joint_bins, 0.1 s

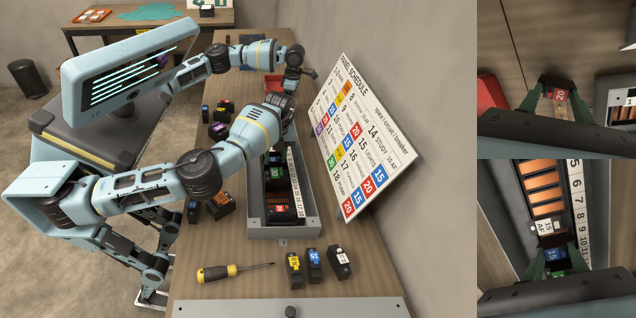R joints 132 -9 -84 50 93 -99 -38, 579 77 933, 1 0 -100, 99 14 1, 43. L joints 139 47 -103 56 99 -95 -5, 629 460 920, -1 1 -100, -23 -97 -1, 54. Torso joints 309. Base. Camera 564 -608 1565, -11 72 -68, 99 13 -2

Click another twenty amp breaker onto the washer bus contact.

127 129 128 130 128 129 129 151 128 128 128 128 128 128 127 75 128 128 128 128
